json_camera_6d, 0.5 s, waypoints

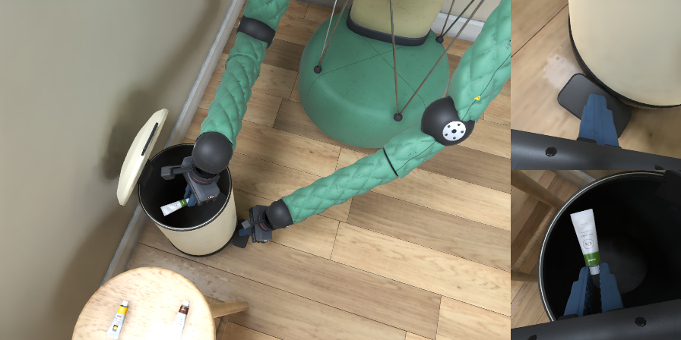R -167 74 1012, -36 54 76, -46 -81 35, 11. L -40 207 1309, -58 38 72, -11 -91 39, 0. Camera 1314, 0 -40 -92
{"right": {"position": [-0.167, 0.074, 1.012], "rotation": [-0.812, 0.227, -0.538, -0.462, -0.813, 0.354], "gripper": 0.011}, "left": {"position": [-0.040, 0.207, 1.309], "rotation": [-0.804, -0.151, -0.575, -0.111, -0.912, 0.395], "gripper": 0.000}}

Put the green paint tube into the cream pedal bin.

{"right": {"position": [-0.173, 0.064, 1.066], "rotation": [-0.820, 0.241, -0.519, -0.464, -0.812, 0.354], "gripper": 0.048}, "left": {"position": [-0.040, 0.209, 1.313], "rotation": [-0.806, -0.149, -0.573, -0.112, -0.911, 0.396], "gripper": 0.000}}
